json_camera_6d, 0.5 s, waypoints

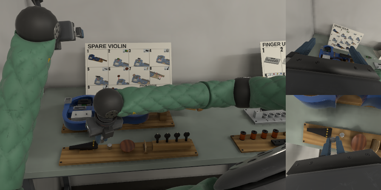R -145 153 924, -21 62 76, 88 -21 42, 16. L -243 -175 779, -7 -13 99, 99 -9 6, 110. Base. Camera 1503, 1 -88 -47
{"right": {"position": [-0.145, 0.153, 0.924], "rotation": [-0.424, -0.755, 0.500, 0.880, -0.215, 0.423], "gripper": 0.016}, "left": {"position": [-0.243, -0.175, 0.779], "rotation": [-0.080, -0.988, -0.133, 0.994, -0.088, 0.059], "gripper": 0.110}, "base": [0.000, 0.000, 0.000]}

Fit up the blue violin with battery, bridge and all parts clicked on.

{"right": {"position": [-0.214, 0.070, 0.970], "rotation": [-0.429, -0.755, 0.495, 0.876, -0.216, 0.431], "gripper": 0.000}, "left": {"position": [-0.244, -0.175, 0.780], "rotation": [-0.079, -0.988, -0.134, 0.994, -0.087, 0.059], "gripper": 0.110}, "base": [0.000, 0.000, 0.001]}
